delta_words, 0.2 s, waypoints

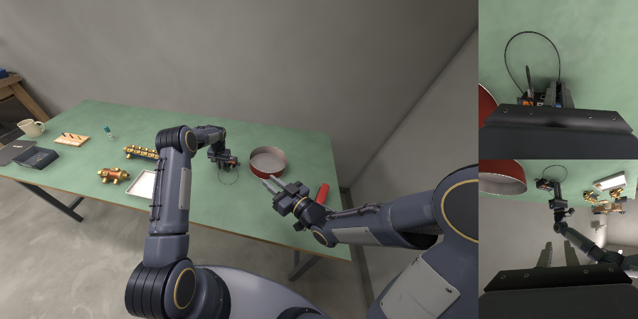R 103 487 362, -57 18 80, -82 0 -58, 24. L -102 719 634, 0 100 1, -97 0 23, 9. Camera 1544, 0 72 69, 100 0 0

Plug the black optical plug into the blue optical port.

R right 0 tipaway 0 L right 2 down 1 away 8 close 9
